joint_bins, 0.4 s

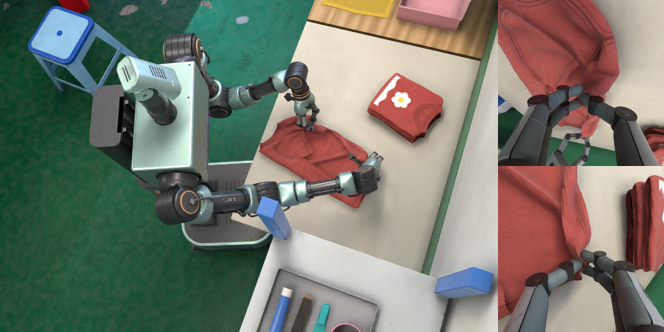R joints 36 -12 61 18 -83 -41, 637 -18 41, 19 49 -85, 64 60 48, 0, tips 0 -6 142, 12 7 145, -12 7 145. L joints 2 -5 118 20 -110 -119, 434 130 67, 14 -40 -91, 62 75 -23, 0, tips 0 6 142, 12 -5 144, -12 -5 144. Torso joints 700. Base. Camera 467 -524 1695, -15 30 -94, 99 -1 -16

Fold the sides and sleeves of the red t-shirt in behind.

146 122 95 125 145 129 0 128 128 128 128 128 128 128 128 128 128 129 128 129 128 128 0 128 128 128 128 128 128 128 128 128 128 115 110 128
